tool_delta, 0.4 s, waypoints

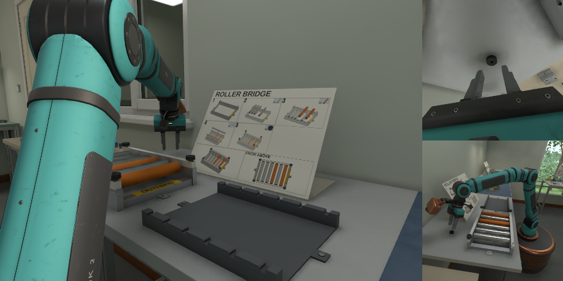R -154 188 1010, -5 94 34, -99 0 -15, 38. Camera 248, 0 16 99, 100 1 0

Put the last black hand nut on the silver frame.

R507500545500500499500
